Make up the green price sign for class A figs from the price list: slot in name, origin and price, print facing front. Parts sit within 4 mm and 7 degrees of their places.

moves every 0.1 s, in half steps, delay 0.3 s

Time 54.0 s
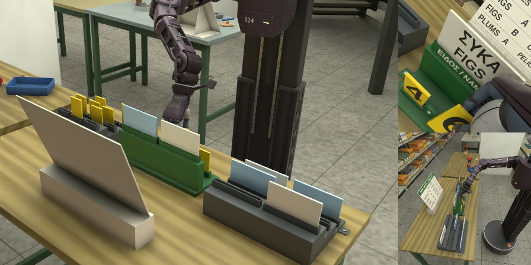C527 R493656548519597517448525418001t512532604i518546605m503546605r491534555l482533550e475580619

hold
R502500502498500502500
R500500502492502514500
R500500502486506523500
R500500502485508527500
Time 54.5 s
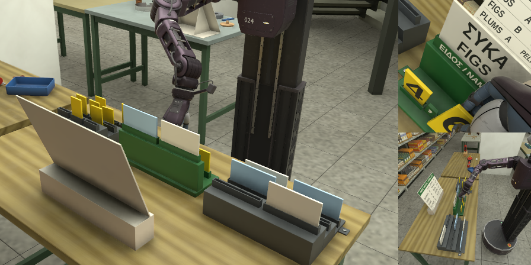C527 R493658548519597517448524418001t512532604i518546605m503546605r491534555l482533550e476581618

R500500500485508527500
R500500500489504518500
hold
hold
hold
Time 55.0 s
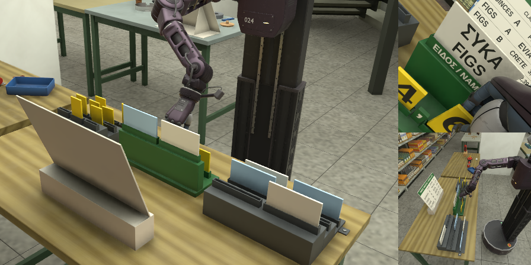C527 R492659548499600504441503419001t512532604i518546605m503546605r491534555l482533550e477581617

hold
R504502501
R504506501
R504508501
R502508502e500516502
R502510502e500518502
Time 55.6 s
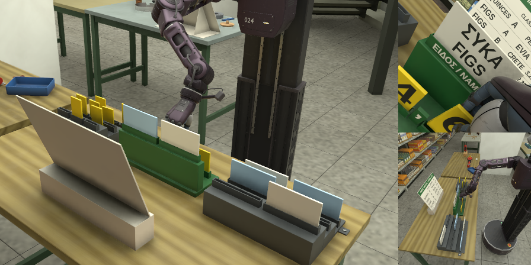C527 R492659548498600504441502419001t512532604i518546605m503546605r491534555l482533550e477581617

R502510502e502514502
hold
hold
hold
hold
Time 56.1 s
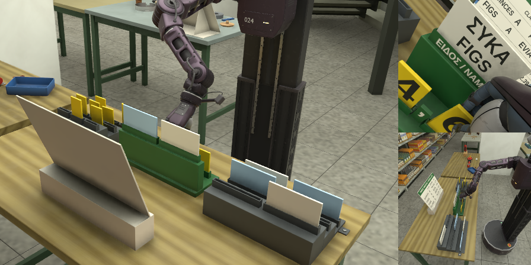C527 R492662548498600504441502419001t512532604i518546605m503546605r491534555l482533550e477584617

R502508500
R502516500
R504518501
R502514502
R502508502
hold
